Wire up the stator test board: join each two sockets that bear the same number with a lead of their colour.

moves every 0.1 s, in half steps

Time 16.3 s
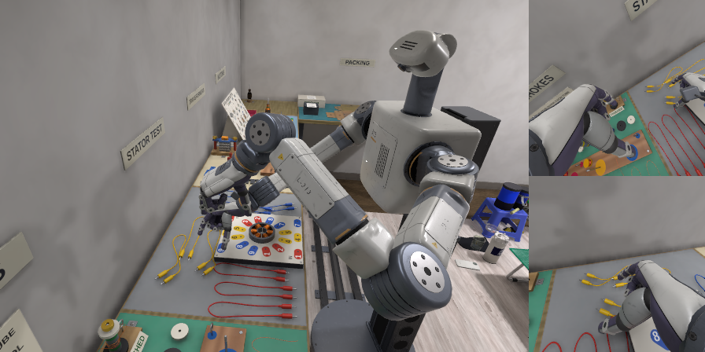C529 R466659430469586458419499558056t515498624i516595625m506543575r490540567l478539560e534638509 L483600385506599509599495487054t515502625i515410626m506457575r490460567l479461560e559591330

R484602483523480483500t500512500i500487500e497496476 L526564458528556488500t500491500i500511500
R489580486514488489500t500513500i500487500e502502473 L525566462530556488500t500489500i500512500
R492544491t500513500i500487500 L525566462528556488500t500488500i500511500
R499518496502498500500t500512500i500488500 L525568462528556488500t500490500i500512500
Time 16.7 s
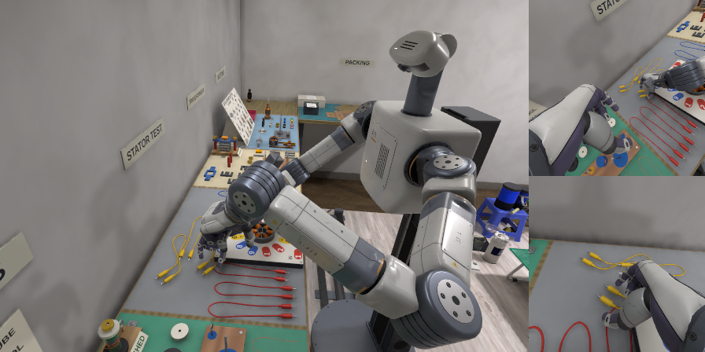C529 R464675427481592466413500550033t515513624i516579625m506543575r490540567l478539560e534638505 L489613378521595523586493450035t515490625i515423626m506457575r490460567l479461560e568599326

Rt500510500i500488500 L526568466528556488500t500490500i500512500
Rt500509500i500489500 L525570472526556488500t500491500i500506500
Rt500509500i500496500 L525568481520544490500t500490500i500506500
Rt500508500i500496500 L523562485515530493500t500489500
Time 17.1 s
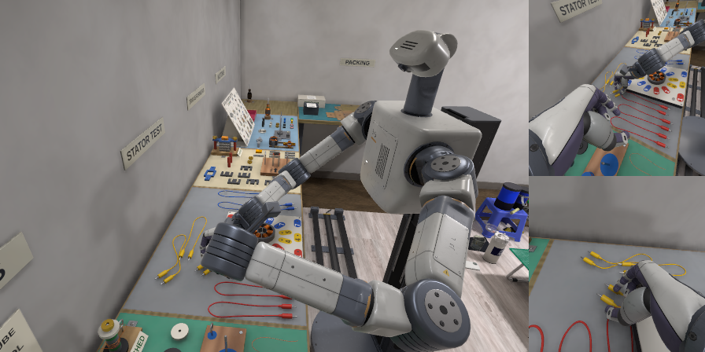C529 R464676427480592466413500550017t515523624i516567625m506543574r490540567l478539560e534638505 L494624373536589529566498425020t515480625i515433626m506457574r490460567l479461560e567606328

Rt501507498i501491498m500500499r500500499l501501499 L519540492507516496500t500492498i501512497m500500499r500500499l500500499
Rt500503500i500497500m500501500l501500500 Lt500496500i500502500m500499500
Rt501510497i501491497m500500499r500500499l500500499 Lt500491497i501509497m500500499
Rt499499501i499503501m500500501l500500501 Lt501482495i502514495m500500497r500500497l500500497
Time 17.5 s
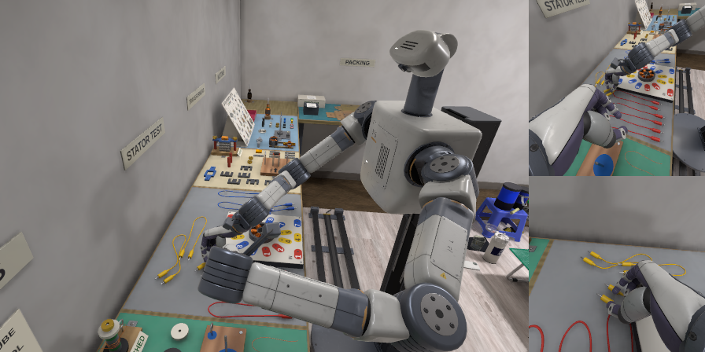C529 R464675427480592466413500550005t516532624i516561624m506544574r491540566l479539559e534638505 L497630371541587529558500418007t515470624i516440625m506456574r490460566l479461559e568608329

Rt500506498i500493498m500500499l500500499 Lt500500501i500496501m500500501r500499500l501500500
R500502498t499499501i499502501m499500500l501500500 Li498490503m500500501l500500501
R499506496t499497501i499504501r500500501l501500500 Lt499509503i498489503r500500502
R499510494m500500501l500500501 Lr500500501
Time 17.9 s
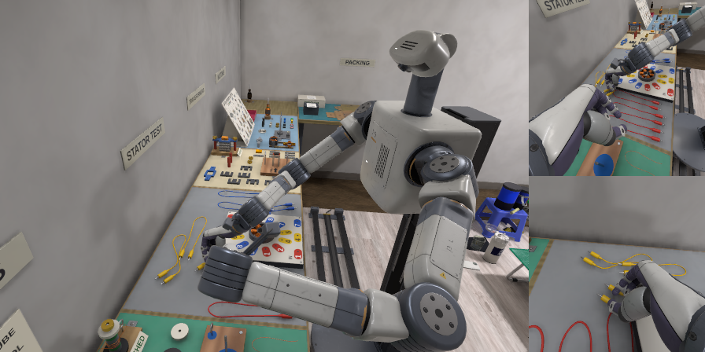C529 R464676427480592466413500550001t515535623i516558624m506544574r491540565l479539559e534638505 L497630371541587529558500418005t515468624i515439625m506457574r490460565l479461559e568608329

R497512496t500496501
R497512496
R499512496
R499512494500502500500
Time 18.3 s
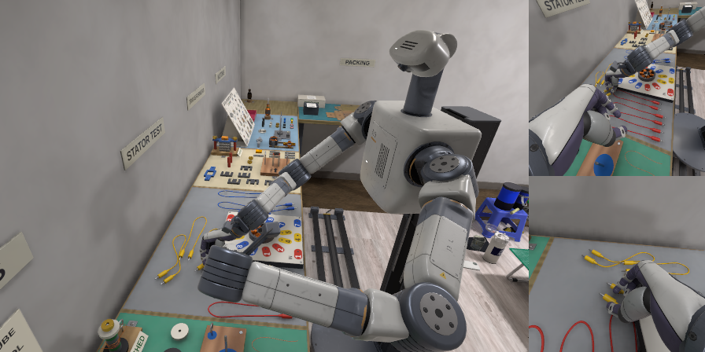C529 R463678426480592466413500550008t515530624i515563625m506544575r491540566l479539560e535638503 L497630371541587529558500419008t515470625i515437625m506457574r490460566l478461560e568608329

R499512494
R499512494
R499512496
R498512498
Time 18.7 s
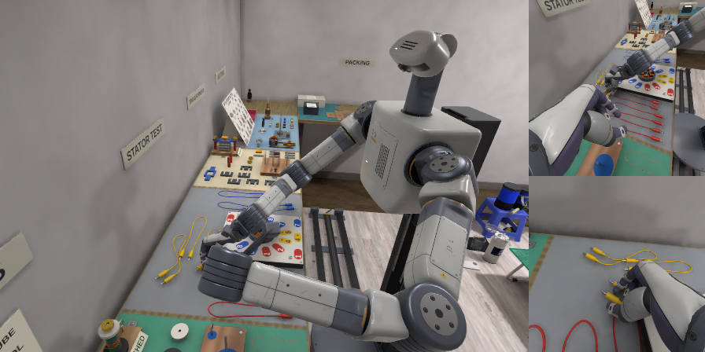C529 R463681425480592466414500550008t515530624i515563625m506544575r491540566l479539560e535639502 L497630371541587529558500419008t515470625i515437625m506457574r490460566l478461560e568608329

R498512500
R500512500
R500512500
R500512500
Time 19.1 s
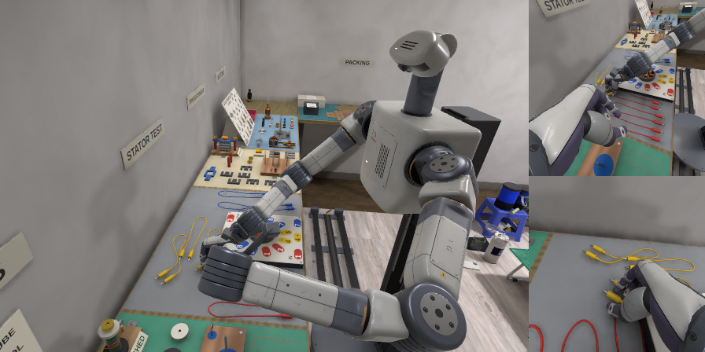C529 R463683425480592466414500550008t515530624i515563625m506544575r491540566l479539560e536639501 L497630371541587529558500419008t515470625i515437625m506457574r490460566l478461560e568608329

R500512500
R500500500
hold
hold
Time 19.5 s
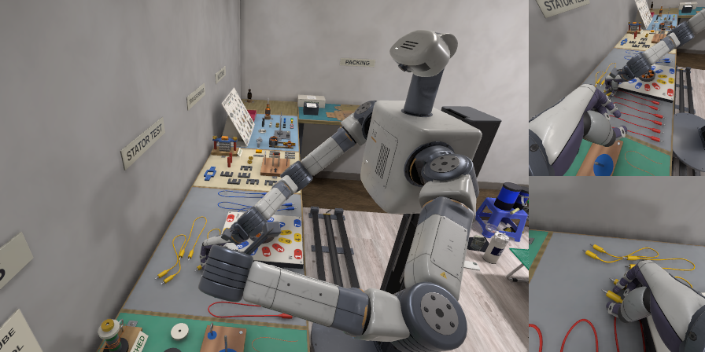C529 R463683425480592466414500550008t515530624i515563625m506544575r491540566l479539560e536639501 L497630371541587529558500419008t515470625i515437625m506457574r490460566l478461560e568608329

hold
hold
hold
R502502500500498500500
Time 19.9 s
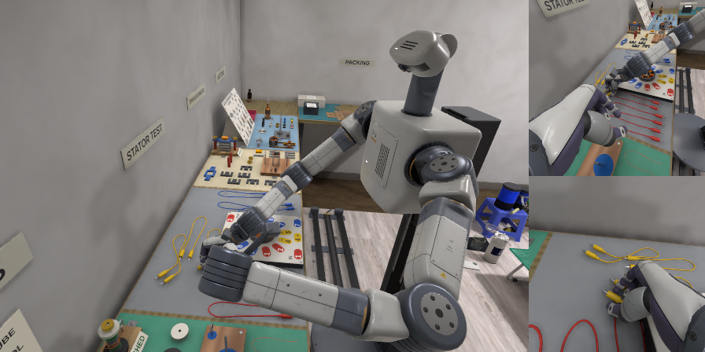C529 R463683425480592466414500550009t515530624i515563625m506544575r491540566l479539560e536639501 L497630371541587529558500419008t515470625i515437625m506457574r490460566l478461560e568608329

R502504500500496500500t500506500i501496500
R500506502502496500500
R497508505i501495500
Rt499506499i500495500
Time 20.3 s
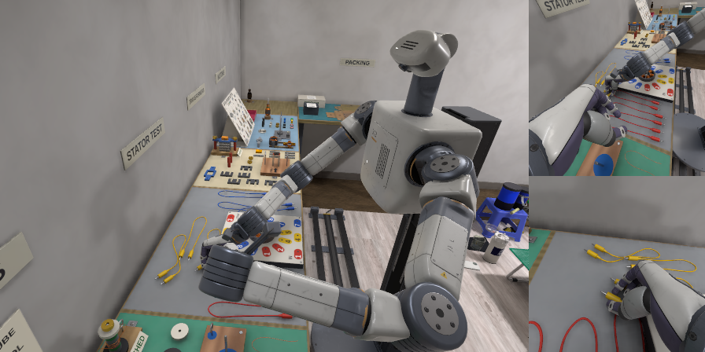C529 R463683425481592466412500548003t516533625i516559625m506544575r491540566l479539560e536639502 L497630371540587529558500419008t515470625i515437625m506457574r490460566l478461560e568608329

Rt499506499i500495500
R496508503500500500500t499503499i500499500
Rt499508497i501493497m500500499r500500499l500500499
Rt500515495i502487495m500500497r500500497l500500497
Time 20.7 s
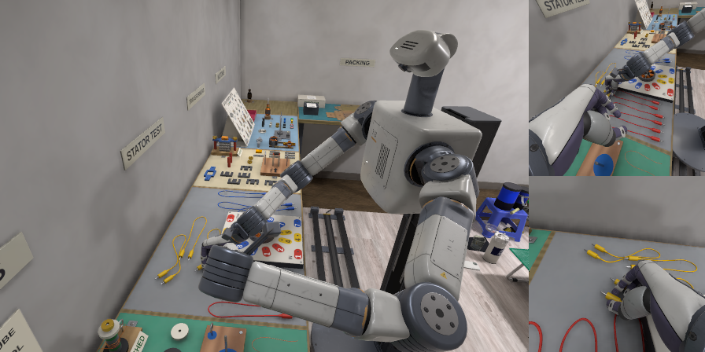C529 R463683425481592465412500548001t516534625i516557625m506544574r491540566l479539560e536639502 L497630371541587529558500419008t515470625i515437625m506457574r490460566l478461560e568608329

R498498502504500499500t501519493i503484493l501500497
R500480502507498496500m500500497r500500497
R500456502519494492500m500500497r500500497l501501497
R500436502536490486500t500512496i501490496m500500497e463446471
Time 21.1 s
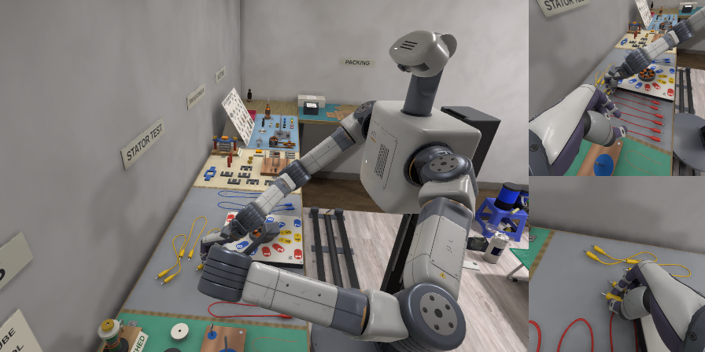C529 R463678426485595473411499546000t515536624i517557625m506544570r491540562l479540556e534637501 L497630371541587529558500419008t515470625i515437625m506457574r490460566l478461560e568608329

R502430508551484481500t500507498i500494498m500500497r499500497e445416465
R504436518557482478500t501508498i501493498m500500497r499500497l500500498e440398468
R505448536559482477500i501492498m500500497l500500498e444394477
R508462547559484477500t502510497i502490497m500500497r500501497l500500498e455398481
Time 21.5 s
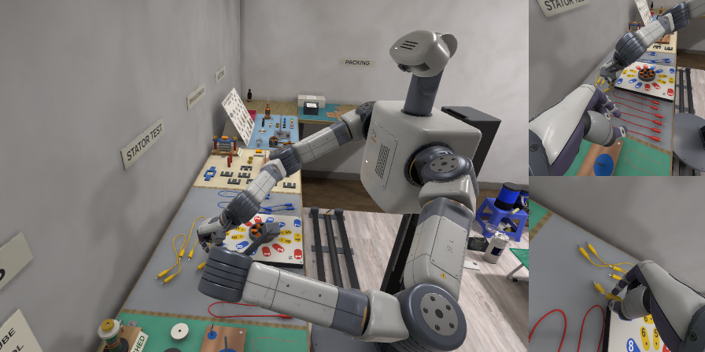C529 R465667432500600509406497535001t515535624i516558625m506544567r490540559l479540553e524620495 L497630371541587529558500419008t515470625i515437625m506457574r490460566l478461560e568608329

R508476556559484477500t502512496i502488496m500500497l500501498e470414482
R508484560558484475500t502514495i502487495m500500497e481434477
R510490559556482476500t502515495i502485494m500501498r500501499
R512496559556482476500t502513496i502487495m500501498r500501499l500501499
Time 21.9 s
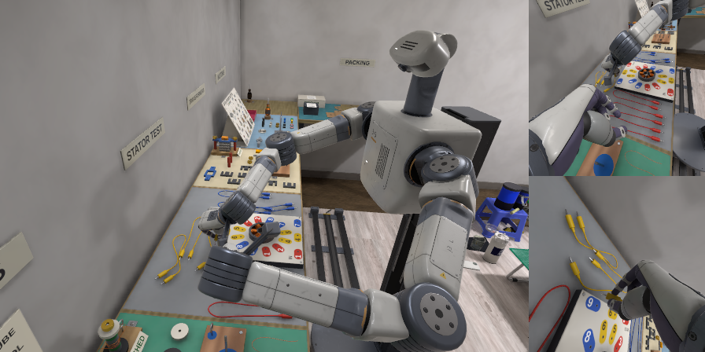C529 R467664443511590543403500524000t515536624i516557625m507544564r490541557l478541552e519606492 L497630371541587529558500418008t515470625i515437625m506457574r490460566l478461560e568608329

R512498559557482478500t502512496i502489496
R515500560559484477500t502507498i501494498r500501499
R515504562559482477500r499502500
R515510562559482477500m500500501e509528496
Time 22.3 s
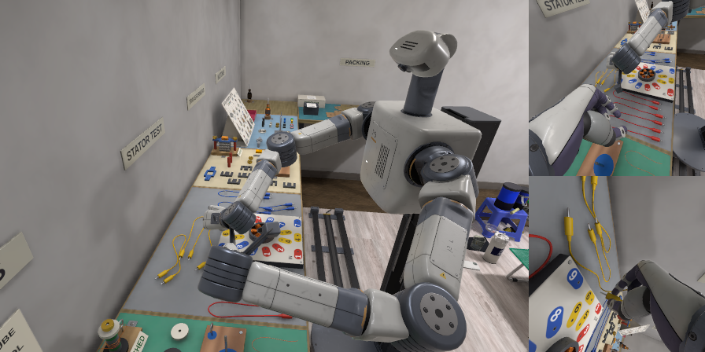C529 R470663458516561578401509513001t516535624i516558625m507545563r490543556l478542551e520606489 L497630371541587529558500419008t515470625i515437625m506457574r490460566l478461560e568608329

R513520561555484478500e517550503
R512532557549486479500e521560504
R509540543536490486500e521554504
R506540527519494494500i501492498e519546502
